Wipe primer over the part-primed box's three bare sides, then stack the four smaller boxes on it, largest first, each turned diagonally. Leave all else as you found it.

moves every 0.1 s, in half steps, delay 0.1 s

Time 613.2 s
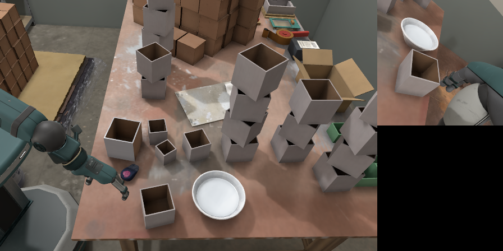C548 R449689355500600500596500472096t515488623i521606624m504606625e341605383

hold
R500498500
R500490500e500490500
R500480500e500478500
R500470500e500468500
R500462500e500462500
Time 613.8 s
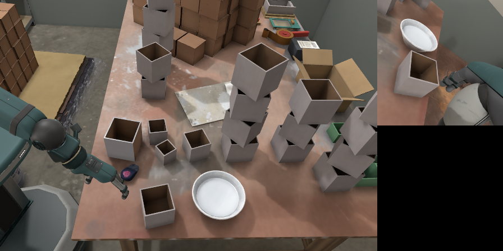C548 R449687355500600500596500472096t515488623i521606624m504606625e341603383

R500454500e497458501
R500446500e496458502
R500452500e497458501
R500458500e500458500
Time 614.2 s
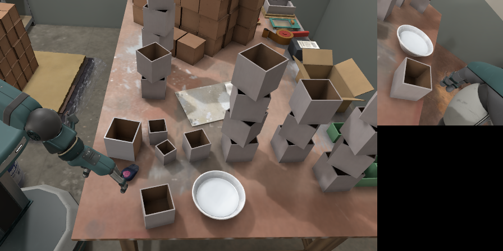C548 R449677355500600500596500472096t515488623i521606624m504606625e340594383

R500460500e500458500
R500458500e500458500
R500458500e500458500
R500456500e500458500
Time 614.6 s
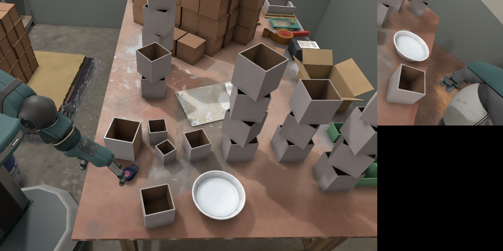C548 R449668355500600500596500472096t515488623i521606624m504606625e340585383

R500460500e500458500
R500458500e500458500
R500460500e500458500
R500458500e500458500
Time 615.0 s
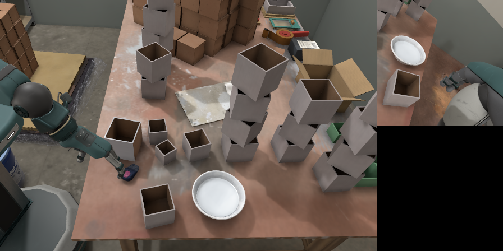C548 R449659355500600500596500472096t515488623i521606624m504606625e340576383

R500458500e500458500
R500458500e500458500
R500458500e500458500
R500460500e500458500
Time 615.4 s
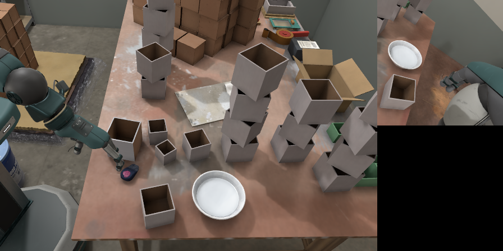C548 R449649355500600500596500472096t515488623i521606624m504606625e340567383

R500458500e500458500
R500460500e500458500
R500458500e500458500
R498458499e500458500
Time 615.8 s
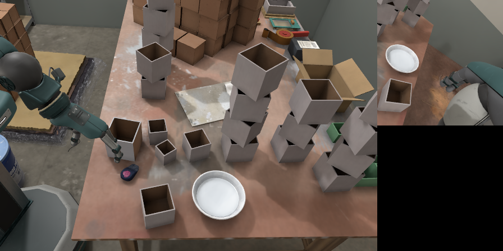C548 R449640355500600500596500472096t515488623i521606624m504606625e340558383

R500460500e500458500
R500466500e503460499
R500476500e504464498
R500486500e503478499
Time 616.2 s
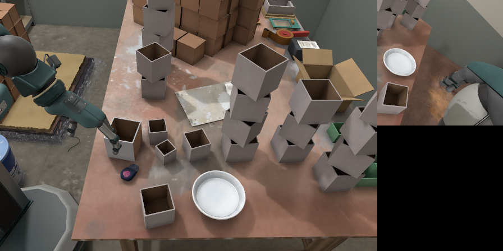C548 R449632355500600500596500472096t515488623i521606624m504606625e341549383

R500494500
hold
hold
hold
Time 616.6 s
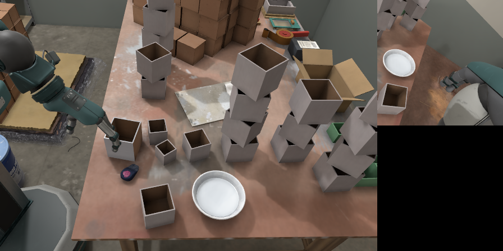C548 R449630355500600500596500472096t515488623i521606624m504606625e341546383

R500474536501492506500
R500450575504484512500
R500440592503480514500
R500442595503478514500
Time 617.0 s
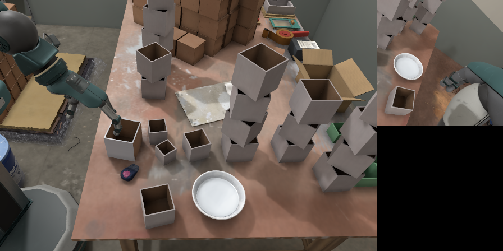C548 R448624365494600501598506479096t515488623i521606624m504606625e339545384

R500442595504478515500
R501442598503480517500
R501442598501480516500
R501442598501478516500
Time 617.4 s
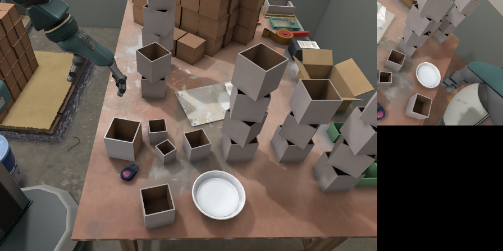C548 R448611384484599500599516495096t515488623i521606624m504606625e339545386

R500442599501478516500
R501442600500478514500
R501442600499478516500
R500442599499480516500
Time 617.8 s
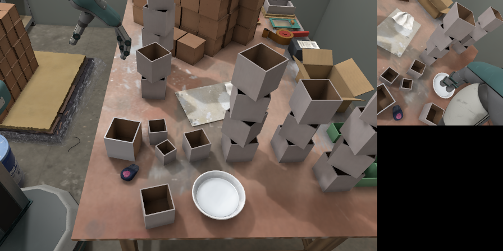C548 R447598404473596496596527511096t515488623i521606624m504606625e345546389

R499444601499480516500
R499448594498482513500
R498468559499488509500
R497490525
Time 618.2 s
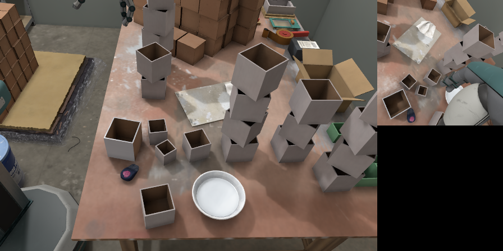C548 R447587422465593490590537524096t515488623i521606624m504606625e356550394

R497498505
hold
hold
hold
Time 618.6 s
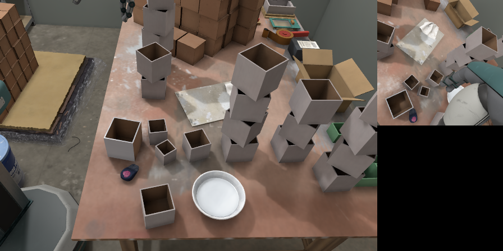C548 R446586424464593490589537524096t515488623i521606624m504606625e358551396

B500500497
B500500487
B500500473
R502500497 B500500459
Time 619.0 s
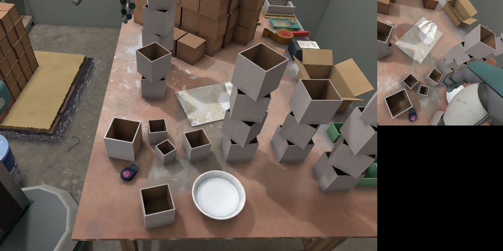C548 R447587420464593491590537522096t515488623i521606624m504606625e358551395

B500500448
B500500439
R498500499 B500500431
B500500427
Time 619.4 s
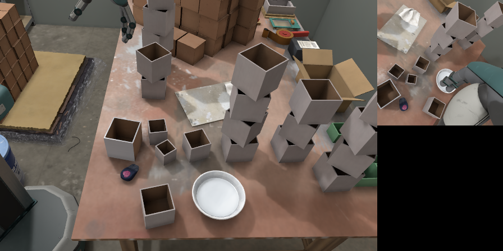C548 R450587398463593497592538507096t515488623i521606624m504606625e358551388

R499500497 B500500425
B500500427
B500500430
B500500438
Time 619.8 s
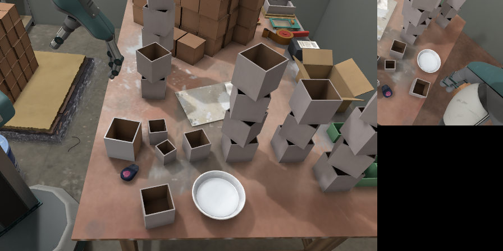C548 R448587367463593505592538487096t515488623i521606624m504606625e356551378

B500500447
B500500458
R501498503 B500500471
B500500485
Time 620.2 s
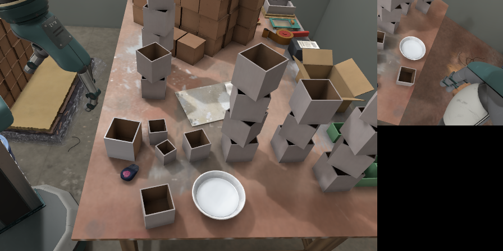C548 R443587347464593511589538473096t515488623i521606624m504606625e353551371

R501500503 B505500496
B517500501
B533500502
B546500501
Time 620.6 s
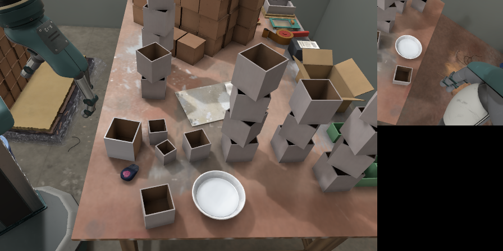C548 R445586343465593511588537472096t515488623i521606624m504606625e354551368

B551500500
B550500500
B542500500
B529500500
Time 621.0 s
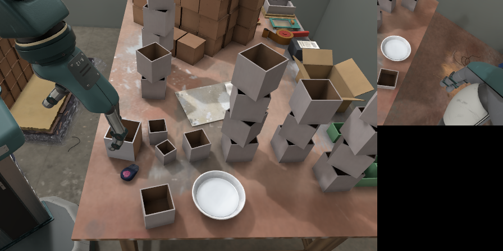C548 R460587326464593511588538472096t515488623i521606624m504606625e368551353

B513500500
hold
hold
hold
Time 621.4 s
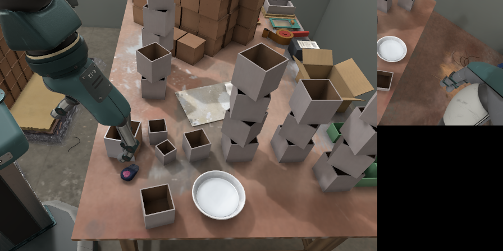C548 R463586322464593511588537472096t515488623i521606624m504606625e373551347

hold
hold
hold
hold
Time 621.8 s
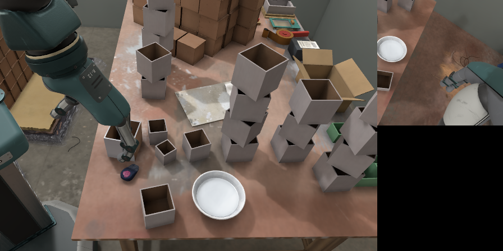C548 R463587322464593511588537472096t515488623i521606624m504606625e373551347

hold
R505532532499496497500t500505501i500495501m500495500
R508564566500492493500
R508574581500490490500t500506501i500493501m500495500
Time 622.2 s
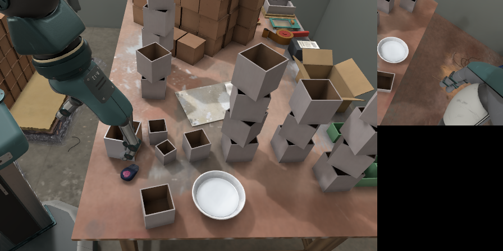C548 R464591326465593511589536474096t515491624i521602625m504604625e372550348

R508574581501490491500t500504500i500496500m500495500
R509576579501490491500t500505501i500498500m500499500
R511576580501490491500t500511501i500495501m500497500
R509574582501490491500t500501500i500500499
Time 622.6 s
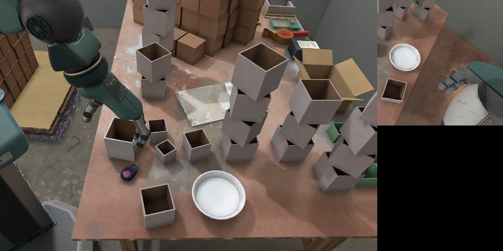C548 R466608343471595508593530481086t515497625i521597625m504599625e366548353

R509574582502490489500i500501500
R509576582504492491500t500495499
R509576582504490491500
R511574583504490491500
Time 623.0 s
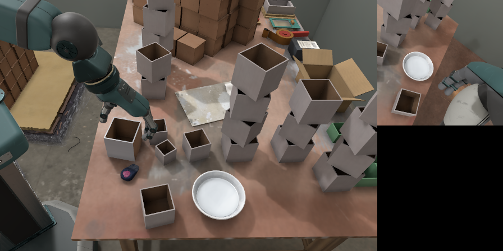C548 R468624360476597508596525488085t515497624i521598626m504597625e365548356

R509574582504490491500
R509576582506492492500
R509576582506492492500
R509576582506492492500
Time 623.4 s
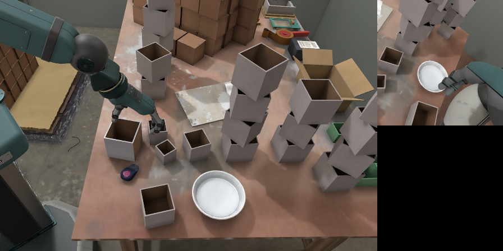C548 R470641377481598509598519496086t515497624i521598626m504597625e370549359

R509576582506490492500
R511576580506492492500
R511578580506492492500
R509578582507492493500
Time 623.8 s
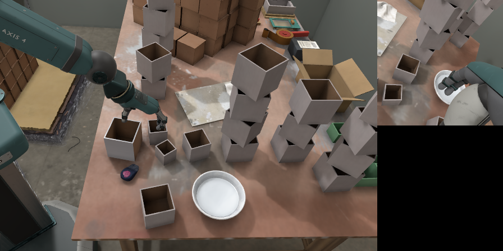C548 R472657393486598512599514503086t515497624i521598626m504597625e378553364

R509576582507492493500
R509576582507494493500
R511576580508494491500
R511576580508494491500
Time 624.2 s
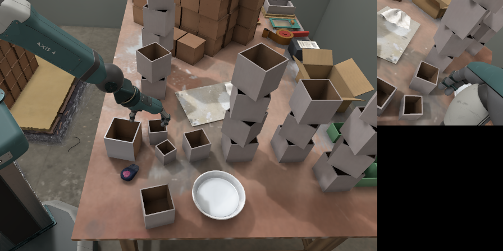C548 R474674410489598516599509509086t515497624i521598626m504597625e389560372

R509576579507494493500
R509576579509494494500
R510572574509494494500
R506546548
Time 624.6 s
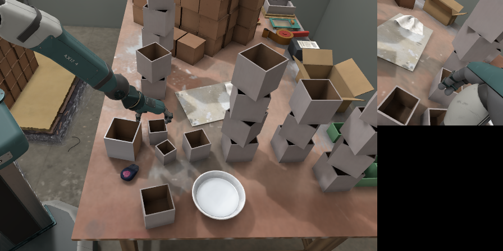C548 R476690427493598521599504515086t515497624i521598626m504597625e398571382

hold
R501500503
hold
hold
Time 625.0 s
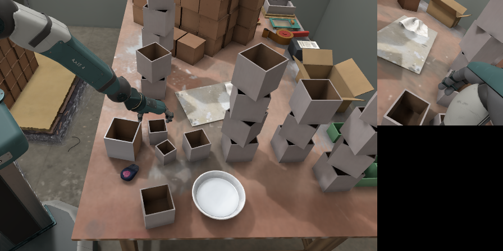C548 R477694431494597522599503515086t515497624i521598626m504597625e401575386

hold
R506520523500496500500
R511542544500494500500
R511554544500494500500
